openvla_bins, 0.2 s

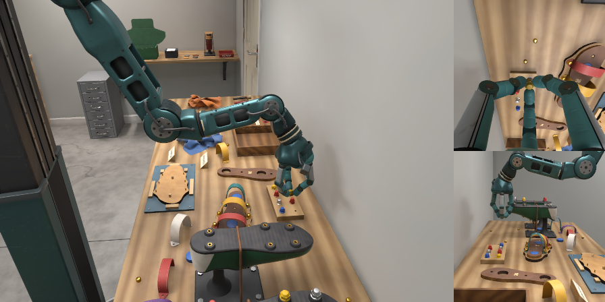R 176 107 882, 2 88 47, -91 -17 37, 12, tips 0 -14 152, 13 7 152, -13 7 152. Camera 654, -2 -88 -47

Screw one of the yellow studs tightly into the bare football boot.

114 120 96 129 152 141 0 128 128 128 128 128 128 128 128 128
